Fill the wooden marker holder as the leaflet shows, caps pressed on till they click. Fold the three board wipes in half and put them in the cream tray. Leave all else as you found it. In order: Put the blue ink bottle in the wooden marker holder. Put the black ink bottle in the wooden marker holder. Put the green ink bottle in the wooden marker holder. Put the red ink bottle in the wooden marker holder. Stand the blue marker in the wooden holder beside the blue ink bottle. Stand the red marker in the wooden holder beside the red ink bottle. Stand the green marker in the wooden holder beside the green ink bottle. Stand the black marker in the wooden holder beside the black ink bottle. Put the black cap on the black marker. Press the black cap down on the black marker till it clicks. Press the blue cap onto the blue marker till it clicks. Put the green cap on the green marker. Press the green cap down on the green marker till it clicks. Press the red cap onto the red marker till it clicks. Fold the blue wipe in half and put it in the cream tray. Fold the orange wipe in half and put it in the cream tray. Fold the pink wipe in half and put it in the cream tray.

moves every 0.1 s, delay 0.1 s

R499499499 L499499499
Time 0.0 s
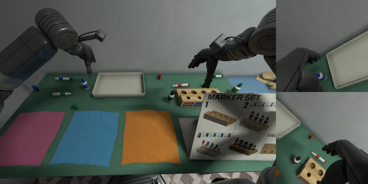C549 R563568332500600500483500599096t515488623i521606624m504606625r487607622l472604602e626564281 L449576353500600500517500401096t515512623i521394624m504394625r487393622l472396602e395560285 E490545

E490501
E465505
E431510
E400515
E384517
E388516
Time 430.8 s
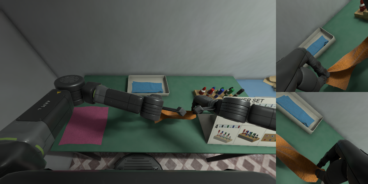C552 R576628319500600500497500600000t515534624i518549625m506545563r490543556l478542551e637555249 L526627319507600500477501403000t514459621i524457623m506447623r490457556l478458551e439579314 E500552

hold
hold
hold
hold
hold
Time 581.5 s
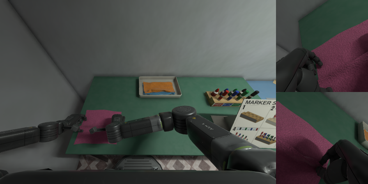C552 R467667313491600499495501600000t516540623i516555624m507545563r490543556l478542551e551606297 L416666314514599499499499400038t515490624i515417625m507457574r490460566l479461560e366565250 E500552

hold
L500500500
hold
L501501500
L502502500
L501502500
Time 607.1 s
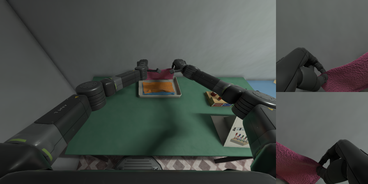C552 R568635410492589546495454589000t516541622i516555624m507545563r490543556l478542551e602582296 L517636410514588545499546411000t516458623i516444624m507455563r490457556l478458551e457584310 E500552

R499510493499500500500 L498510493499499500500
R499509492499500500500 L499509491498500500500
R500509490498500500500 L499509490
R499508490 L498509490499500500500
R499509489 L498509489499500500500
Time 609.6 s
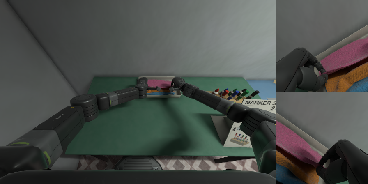C552 R568658386492594533496466594000t516541622i516555624m507545563r490543556l478542551e610592283 L516658386514593533499534406000t516458623i516444624m507455563r490457556l478458551e446597305 E500552

R499503492 L499503492499500500500
R499501495499500500500 L499502495
R499500497 L499500497
hold
hold
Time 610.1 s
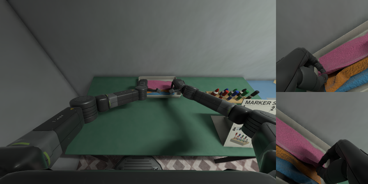C552 R568659384492594532496467594000t516541622i516555624m507545563r490543556l478542551e610592282 L516659384514594532499533406000t516458623i516444624m507455563r490457556l478458551e446598304 E500552

L499499499
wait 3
Rt501513495i502487495 Lt501487495i503515494r500500501
Rt500504498i501495498m500499503r500498502l501498502 L499498499500500499500t500496498i501506497m500500502r500502503l501502502
R499498498501499500500t499491501i499507501m500499507r500498506l501498506 Lt499510501i499494500m500501507r500502507l501502506
Rt499485502i498513502 Lt499516502i499488501m499501510
Rt499484502i498514501m500500505r500499505l500499504 L499498498t499518502i499487502r500501504l500501504
R499498499t500490501i499509501 Lt499511501i499492501m500500505r500500502
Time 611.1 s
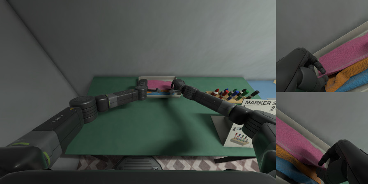C552 R568659384491594533495467594007t515531624i515563625m507544569r490541562l479540556e611592282 L516659384514594532499533405007t515468624i516437625m506456571r490459562l479460556e445598304 E500552

Rt500497500i500503500m499500502r500500502l500500502 L499497498t500504500m500500502r500500502l500500502
R499498498m499500502r500500502l500500502
Rr500500502 Lt500499500m500500501r500500502
R499498498i500499500m500500502r500500502 Ll500500501
Rm500500502l501500501 L500498499r500501501
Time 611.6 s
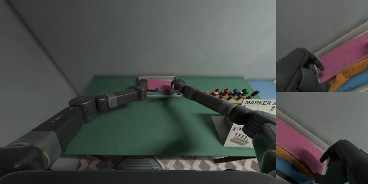C552 R568659383491594533495467594016t515525624i515569626m506543572r490540565l478540559e611592282 L516659384514594532500533405016t515475624i515431625m506456574r490459565l478460559e445598304 E500552

R499498499m500500502 Lr500501501
R499498499 L499497498l501501501
R499497498 L499497498
R499496496 L499496497e498496503
R499494495 L499495496
R499493494 L499493494
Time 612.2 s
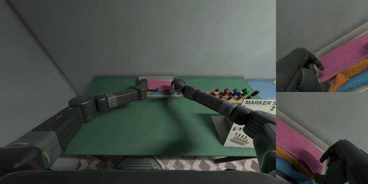C552 R568658383491594533495467594015t515525624i515569626m506543574r490540566l479540559e612591281 L517658383514594532500533406016t515475624i515431625m506456574r490460566l479461560e444597305 E500552

R499491493 L499492492499500500500
R499491492499500500500 L498491492
R499491491 L499491491
R499490491 L499490491
R499489491 L499490491499500500500
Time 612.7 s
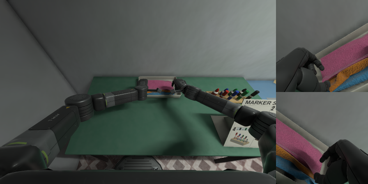C552 R568654379491594532495468594015t515525624i515569626m506543574r490540566l479540559e615589279 L516654380514594532499532405016t515475624i515431625m506456574r490460566l479461560e441596305 E500552

R499489491499500499500 L499490491
R500490491 L499490491499500500500
R499489492498500500500 L500489492499500500500
R499489492 L499489493498500500500
R499489493498500500500 L499489493498500500500
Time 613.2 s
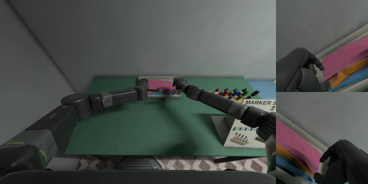C552 R568650375492595530495469595015t515525624i515569626m506543574r490540566l479540559e618586277 L516650376514594530500530405016t515475624i515431625m506456574r490460566l479461560e438595306 E500552

R499491493e505490501 L499491493498500500500
R499491495499500500500e504491501 L499492494
R499493496499500500500 L499493496499500500500
R499495497 L499494497
R499496498499500500500 L500496498499500500500
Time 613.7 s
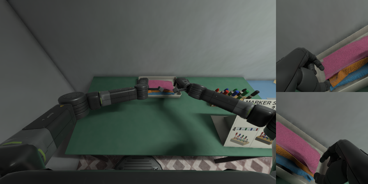C552 R568646373492596528495471596015t515525624i515569626m506543574r490540566l479540559e620583277 L516646373514595528500528404016t515475624i515431625m506456574r490460566l479461560e436594306 E500552

hold
hold
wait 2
R499498497t500494500i500506500 L498498498500500499500t500506500i500495500
R499496496t500489500i500511500 L496497496t500511500i500489500
R498494493t500484500i500516500 L493494493t500516500i500484500
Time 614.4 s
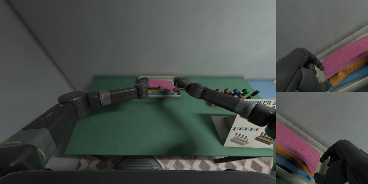C552 R568646372492596527495472596019t515523624i515571626m506543574r490540566l479540559e620582277 L516646373514595527500527404019t515477624i515429625m506456574r490460566l479461560e436594306 E500552

R498492491499500500500t500482500i500517500 L491492490t500518500i500482500
R498489487t500481500i500518500 L489489488499500500500t500519500i500482500e486495501
R498487485499500500500 L487487485e483493501
R497485483499500500500 L484485483499500500500
R497484482498500500500 L482485481498500500500
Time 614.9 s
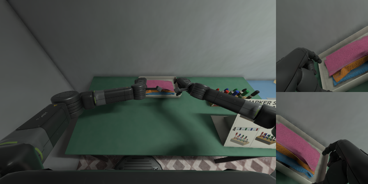C552 R567641367492596526495473596056t515498624i515596626m506544574r490540566l479540559e624579273 L512641368515595526500526404057t515502625i515404626m506456574r490460566l479461560e428592306 E500552

R497485481 L480486481
R497486481498500500500 L479487482498500500500
R496489483 L478489483498500500500
R495490484498500500500 L477491483498500500500
R496492484 L475493483498500500500e475493493
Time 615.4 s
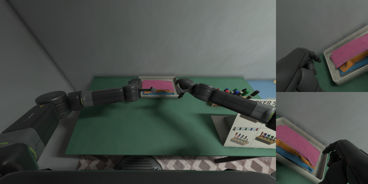C552 R566635359491597524495476597058t515497624i515596626m506544574r490540566l479540559e627576270 L502635359515596523500524403058t515503624i515404626m506456574r490460566l479461560e416590303 E500552

R496492484498500500500 L475493484498500500500
R495493484498500500500 L475493485498500500500
R495493484498499500500 L475493484498500500500
R495494484498499500500 L474494484498500500500
R496494484498500500500 L474494484498500500500
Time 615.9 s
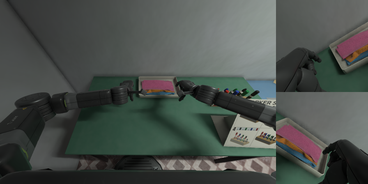C552 R565632351491597521495479598058t515497624i515596626m506544574r490540566l479540559e629573267 L490632352515597520500521402058t515503624i515404626m506456574r490460566l479461560e404587298 E500552

R496494485 L475494485
R496494486498500500500 L477494486498500500500e478490488
R496495488 L482495488e483490491
R497496490 L486496491
R498497493 L490498493
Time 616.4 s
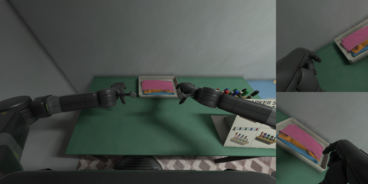C552 R563630345491598518495481598058t515497624i515596626m506544574r490540566l479540559e631572265 L480630346515597518500518402058t515503624i515404626m506456574r490460566l479461560e395584293 E500552

R499498496 L493498496499500500500
R499498498
hold
hold
hold
hold
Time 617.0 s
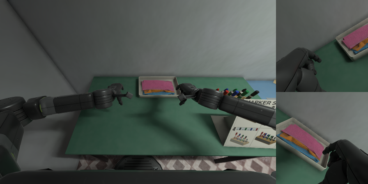C552 R563630344491598518495482598058t515497624i515596626m506544574r490540566l479540559e631572264 L477630344515597517500517402058t515503624i515404626m506456574r490460566l479461560e393583292 E500552

hold
L500500499
hold
hold
hold
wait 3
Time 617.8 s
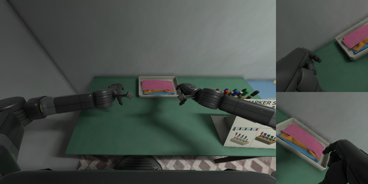C552 R563630344491598518495482598058t515497624i515596626m506544574r490540566l479540559e631572264 L478630344515597517500517402058t515503624i515404626m506456574r490460566l479461560e393583292 E500552

hold
hold
hold
hold
hold
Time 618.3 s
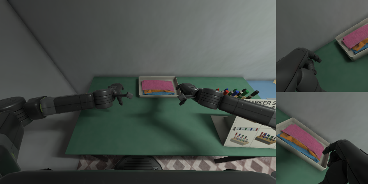C552 R563630344491598518495482598058t515497624i515596626m506544574r490540566l479540559e631572264 L478630344515597517500517402058t515503624i515404626m506456574r490460566l479461560e393583292 E500552

done
